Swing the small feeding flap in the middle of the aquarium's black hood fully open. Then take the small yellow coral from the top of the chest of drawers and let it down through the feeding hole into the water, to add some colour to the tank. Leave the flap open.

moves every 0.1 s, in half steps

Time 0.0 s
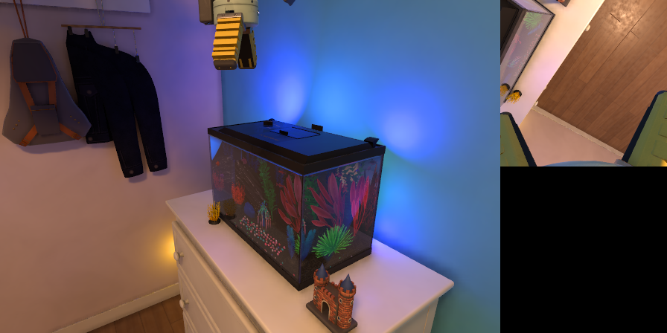C519 R494500374500600500475500403087e455454367

R500500500500500500497
R504498515500496500500
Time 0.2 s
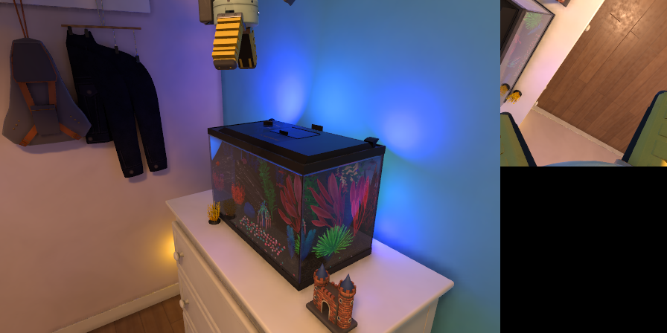C519 R494500374500600500475500403087e455454367

R513494540500488500490
R523488569501480498500
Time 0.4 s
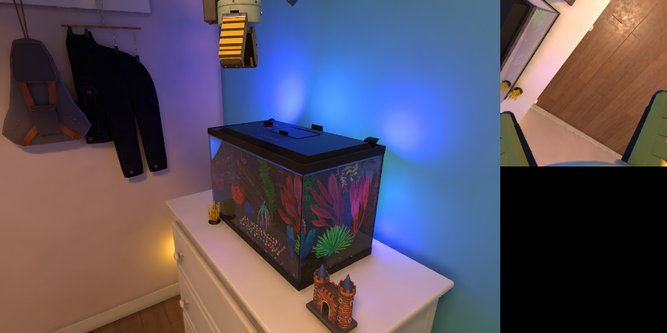C519 R496499380500600500481500402083e456453369

R531484590502474496485
R533482599500470496500
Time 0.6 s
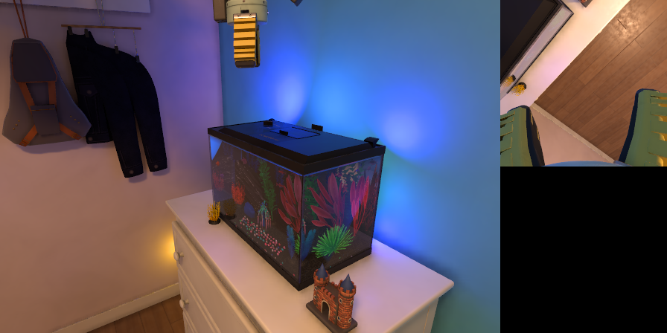C519 R498498387501600501489501401073e460452374

R534482602499468497492
R536482603501470498500
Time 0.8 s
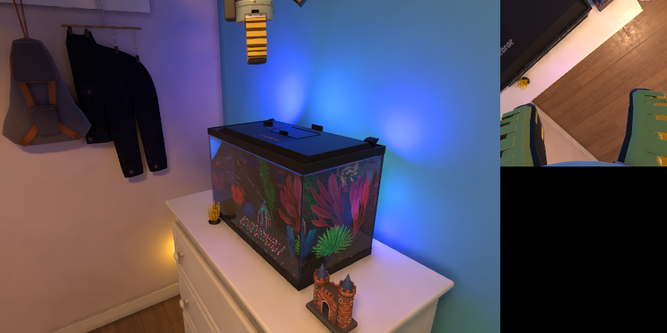C519 R502496398502600500501500400068e465451382

R538480604502470496491
R536480603500470496500
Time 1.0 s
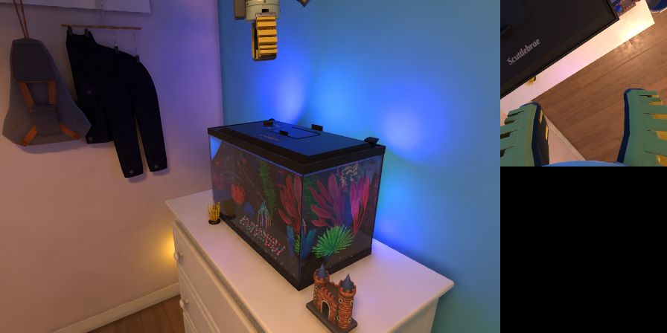C519 R507493412503600502515501401061e469449392

R534482602500470496490
R536480603500470496500
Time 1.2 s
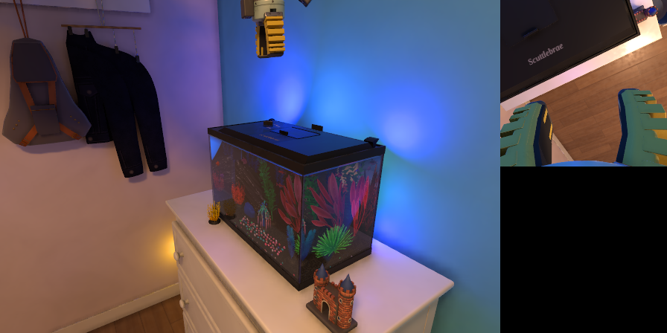C519 R511492423504600502525501403054e472448403

R536482603500470496490
R535480600502470496500e515470617
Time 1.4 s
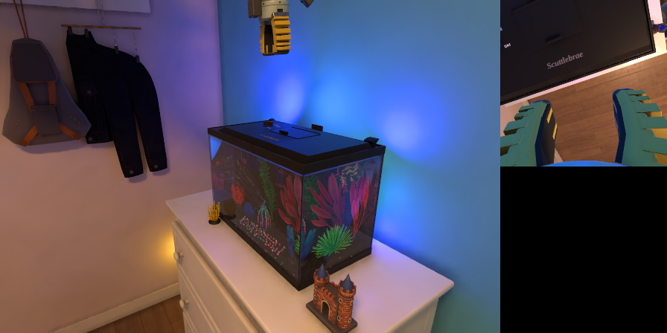C519 R515490435505600503537501407048e475446415

R535480596502472496494e514456619
R528484577500476496500e508454597
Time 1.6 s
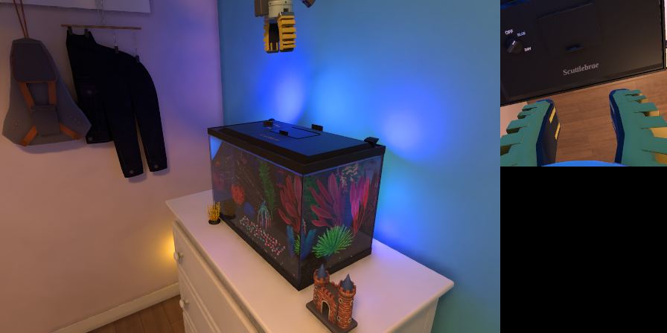C519 R518488445504600504546502411046e477441428

R519488556500482496500e504458567
R511494529499492497500
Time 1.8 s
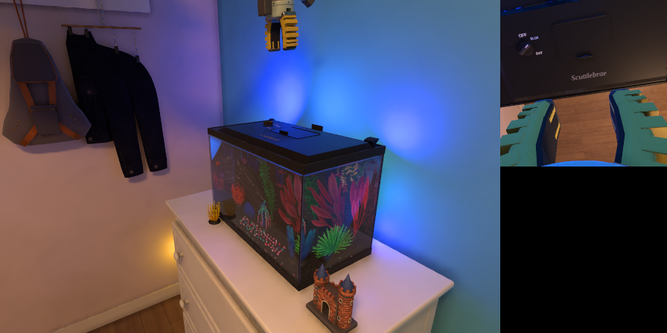C519 R519487449505600504550501414045e477437436

hold
R504498500499500497500
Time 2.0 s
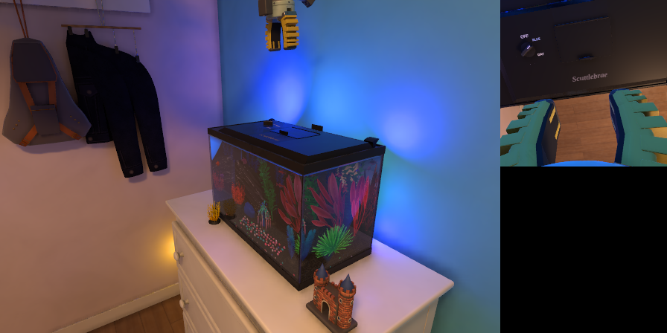C519 R520487450506600504551500414045e478436438

hold
hold
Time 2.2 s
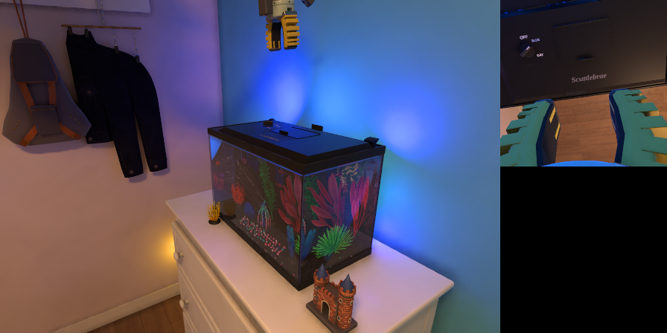C519 R520487450506600503552500414045e478436438

R500504500
R500512500e500510500
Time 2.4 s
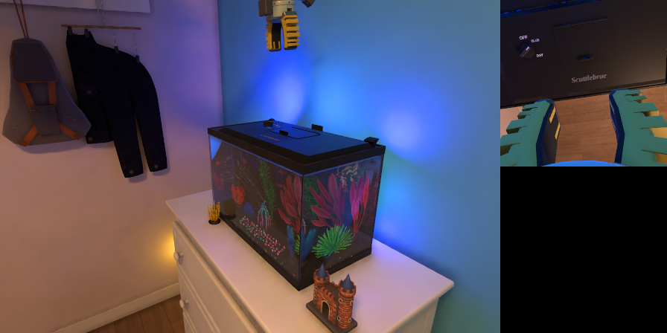C519 R520487450506600503551500414045e478436438

R500524500e500522500
R500536500e500534500
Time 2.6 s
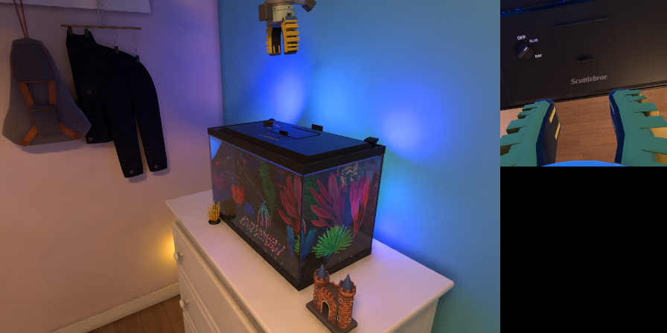C519 R520491450506600503551500414045e478438438

R500544500e500540500
R500542500e500538500
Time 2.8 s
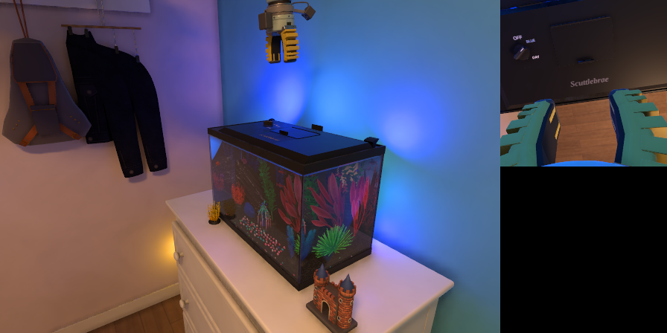C519 R520494450506600503551500414045e478443438

R500532500e500532500
R500528500e502530501
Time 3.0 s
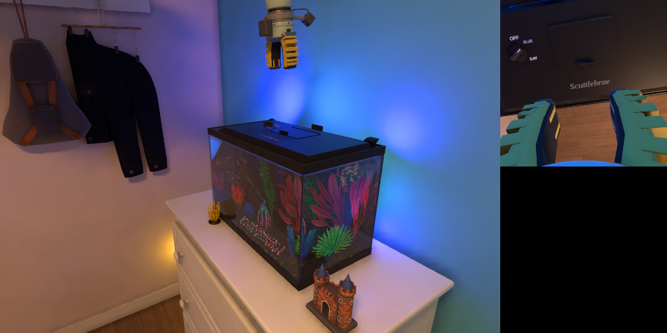C519 R520499450506600503551500414045e477446438

R500528500e500530500
R501530498e502530501
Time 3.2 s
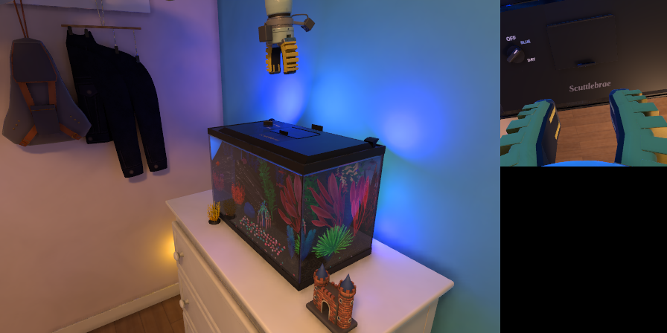C519 R520502450506600503551500414045e477449438

R500532500e501532503
R500534500e499534502
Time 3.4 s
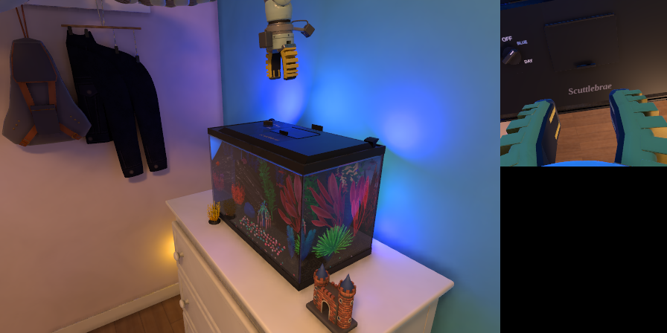C519 R520506450506600503551500414045e477453438

R500538500e502538501
R502534501e503536499
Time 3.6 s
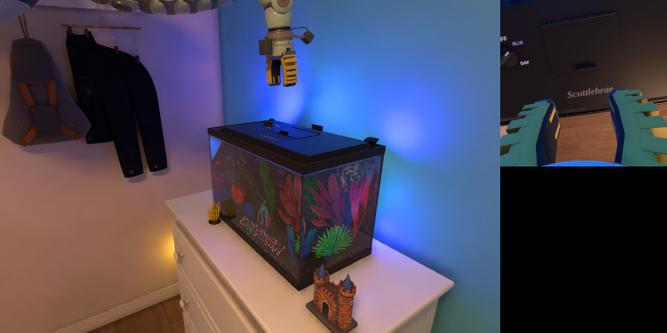C519 R520509450506600503551500414045e477457438

R500532500e502534501
R500536500e500536500
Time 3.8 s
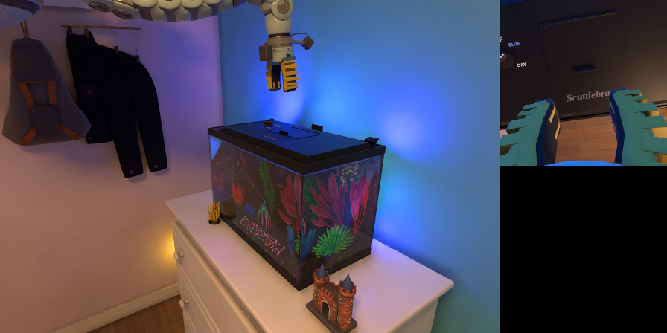C519 R520514450506600503551500414045e478461438

R500538500e500536500
R500532500e499532502
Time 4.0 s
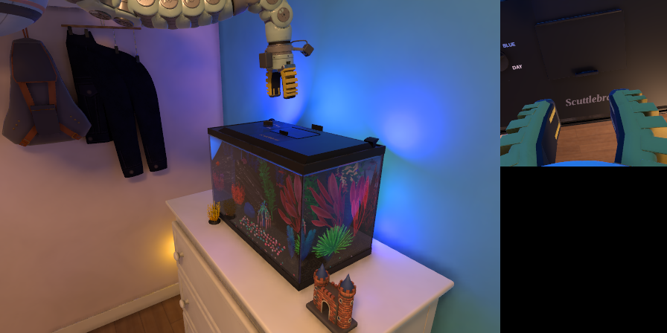C519 R520518450506600503551500414045e478465438

R500534500e500536500
R500536500e500538500
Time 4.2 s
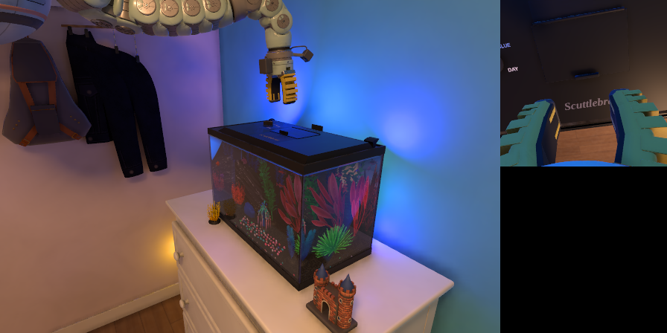C519 R520521450506600503551500414045e477468438

R500540500e502540501
R500538500e500538500
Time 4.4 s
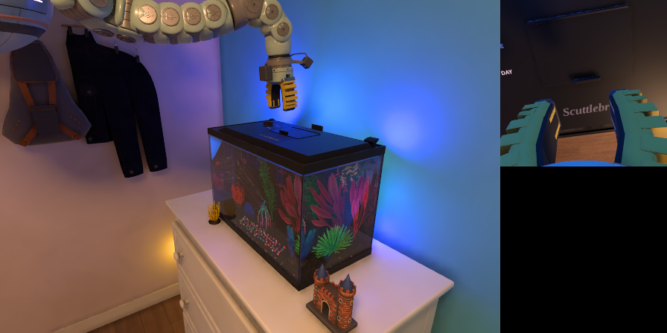C519 R520526450506600503551500414045e478473438

R500530500e502532501
R500516500e502522501
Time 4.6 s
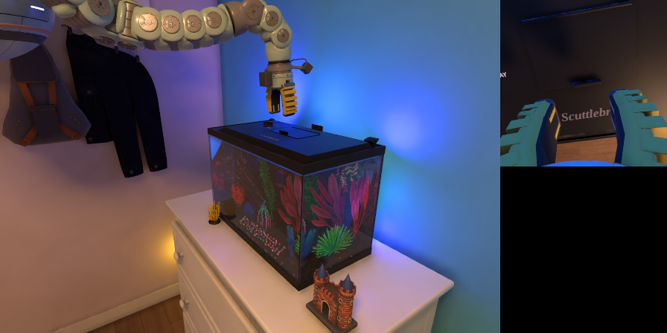C519 R520529450506600503551500414045e478476438

Re499508502
hold
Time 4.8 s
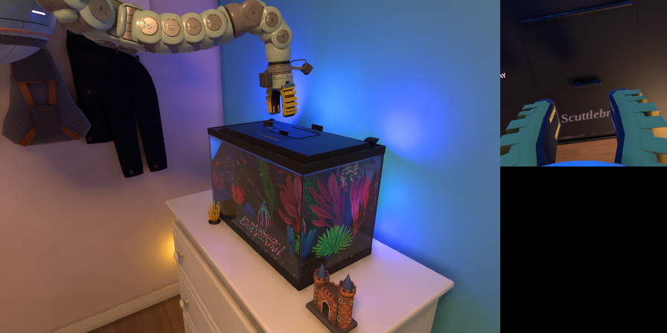C519 R520529450506600504551500414045e477478438

hold
hold
hold
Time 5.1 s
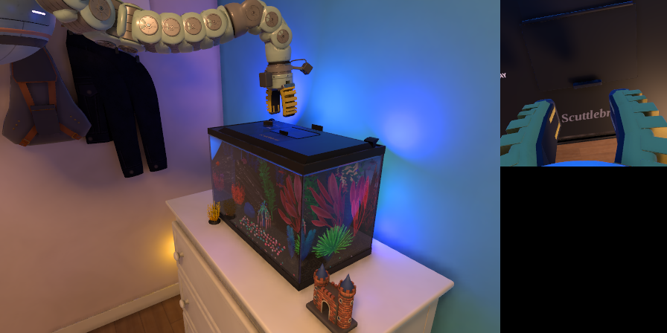C519 R520529450506600503551500414045e477477438

R504518500e500498504
R507536499e504496511
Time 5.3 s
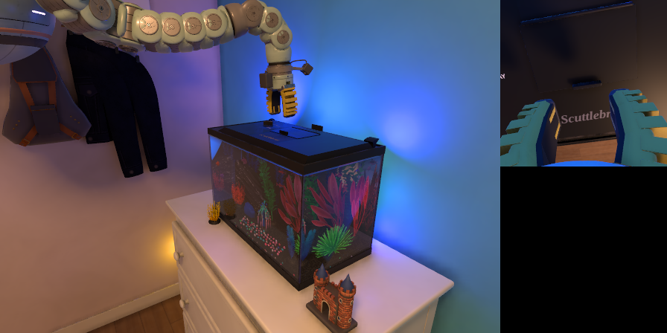C519 R521530450506600504551500414045e478477438

R504542500
R505542498500502500500
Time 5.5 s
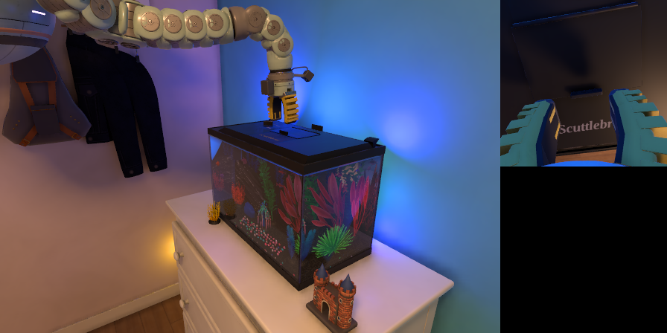C519 R521534450506600504552500414045e478477439

R504536500
R504528502
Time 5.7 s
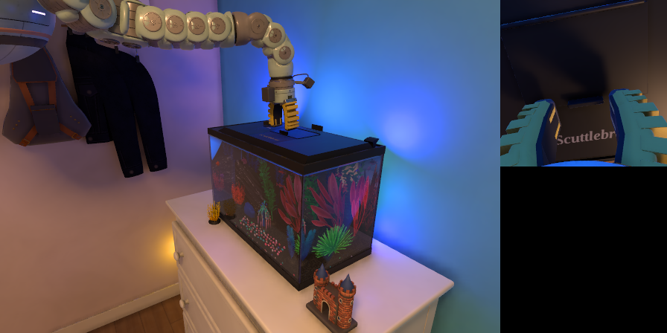C519 R522539450506600503551500414045e479479439

R502522501
R500520500
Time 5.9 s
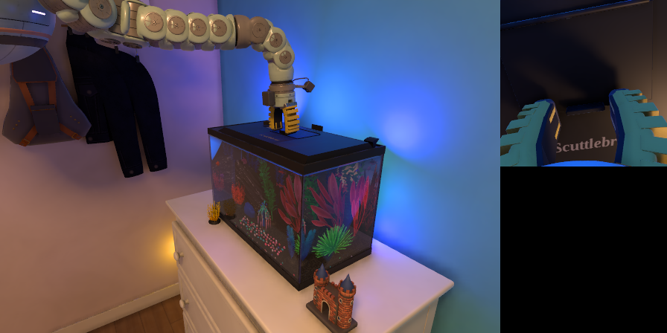C519 R522541450506600503551500414045e480480439

hold
hold
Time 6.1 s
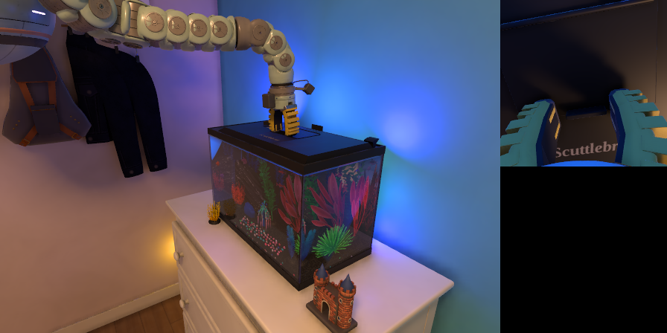C519 R522542450506600504551500414046e480480439

R500504500500500500480
hold
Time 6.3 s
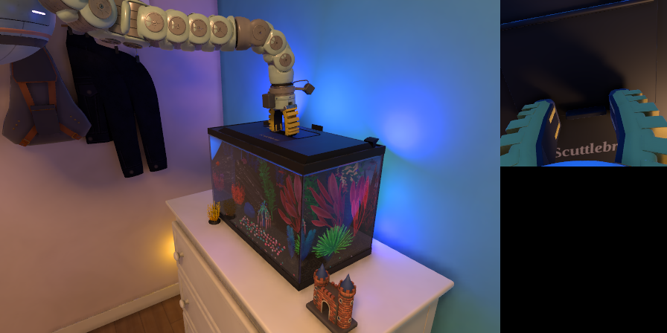C519 R522542450506600504551500414046e480480439

hold
hold
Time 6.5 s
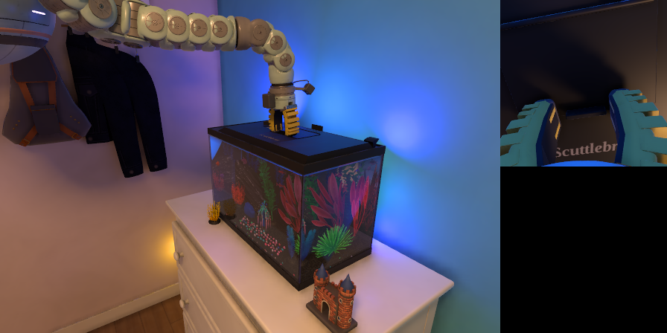C519 R522542451505600504551501414044e480480439

R501504498
hold
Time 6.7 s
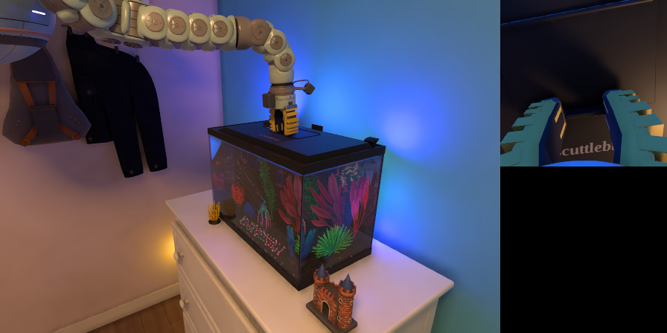C519 R522542450505600504551501414033e480480439

hold
hold
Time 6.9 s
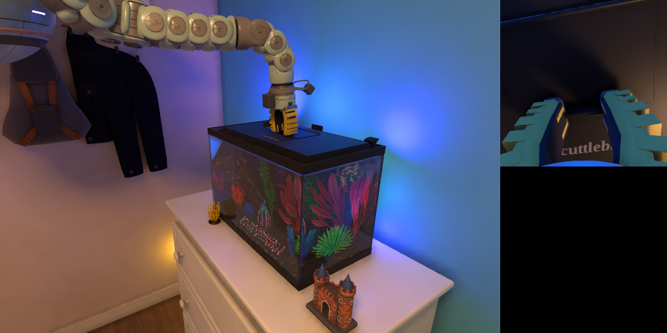C519 R522542450505600504551500414031e480480439

R501502503500500500495
R501496503
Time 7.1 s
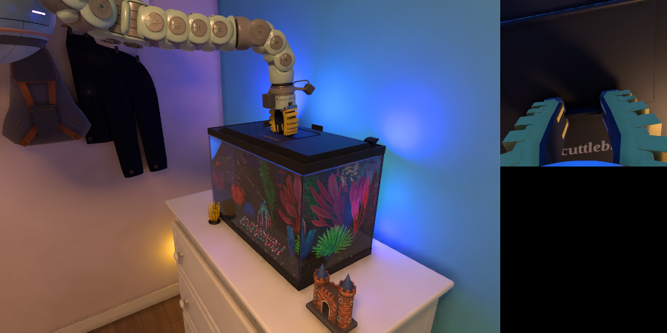C519 R522542450505600504551500414031e480480439

R503486503
R507474505
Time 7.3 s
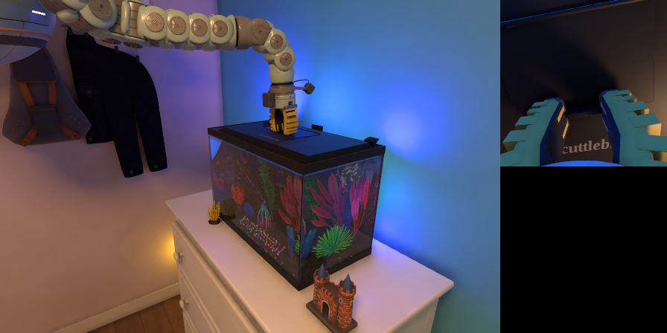C519 R522541450505600503551500414030e480480439

R508468506
R512464507
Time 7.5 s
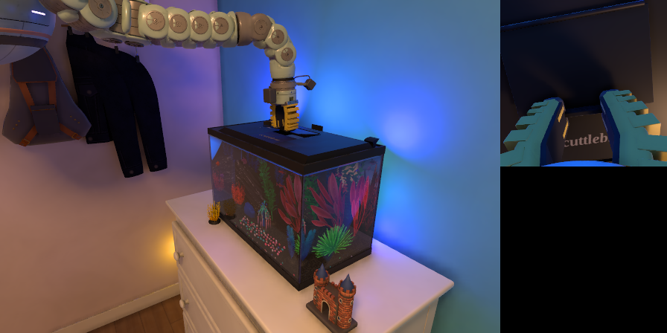C519 R523538451505600503551500414031e481478439

R513464510
R515468511
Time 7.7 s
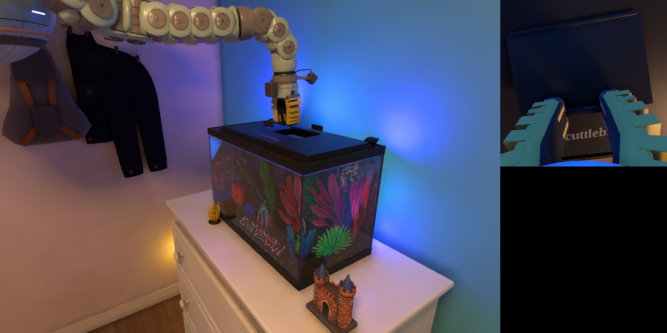C519 R524534451505600503551500414030e482475439

R515474511
R512480507
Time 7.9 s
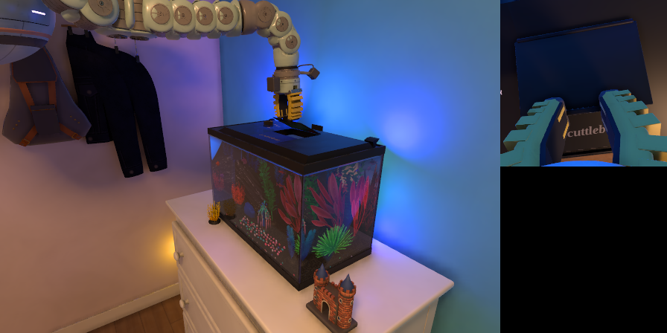C519 R525531452505600503551500414030e484472440

R510486507501500498511
hold
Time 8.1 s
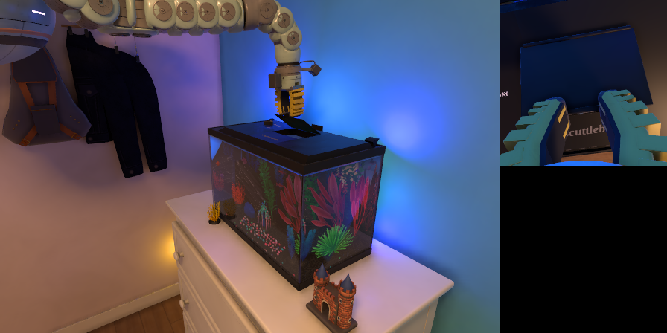C519 R526529453505600503551500414028e485470440

hold
hold
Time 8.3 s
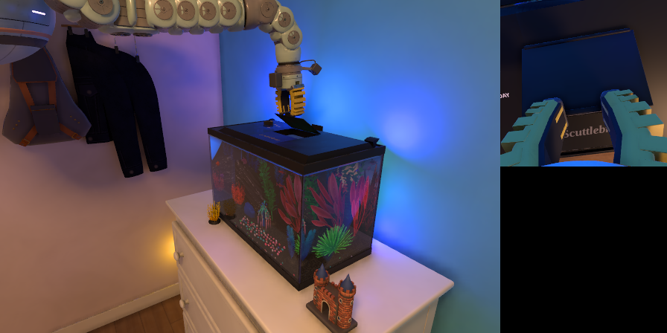C519 R527529453506600503551500414033e485470440

hold
hold
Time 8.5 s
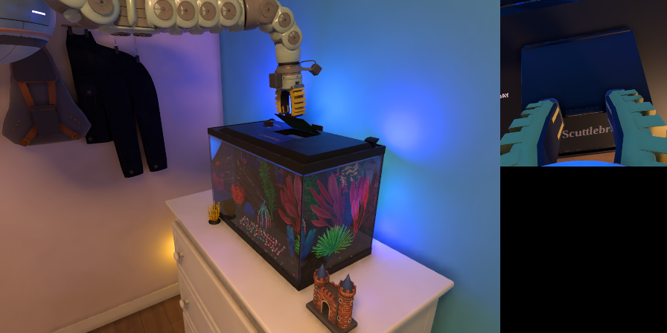C519 R527529453506600503551500414040e485470440

hold
hold
R490502498503500499500
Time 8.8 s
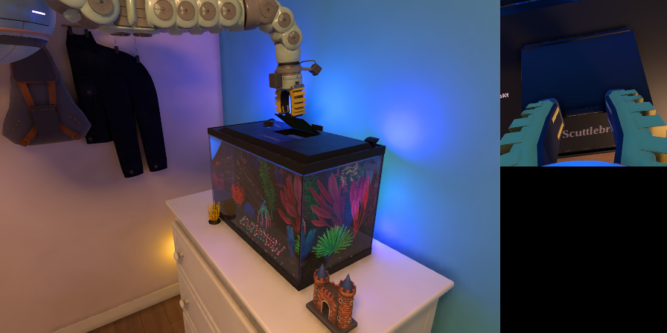C519 R527529453506600503551500414040e485470440

R482500490504500495500e467516505
R478502486503502493500e458522501
